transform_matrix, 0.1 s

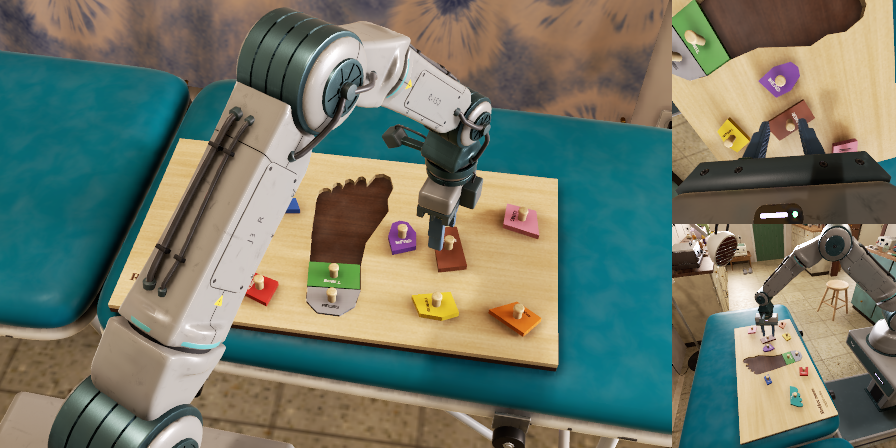R 565 -248 795, 0 0 -100, 97 -24 0, 40. Camera -279 -288 1733, 65 15 -74, 21 -98 -1
matrix: 0.238 0.971 0.000 0.565 0.971 -0.238 0.005 -0.248 0.004 -0.001 -1.000 0.795; gripper: 0.040

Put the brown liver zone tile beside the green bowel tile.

matrix: 0.238 0.971 0.005 0.571 0.971 -0.238 0.002 -0.259 0.003 0.004 -1.000 0.794
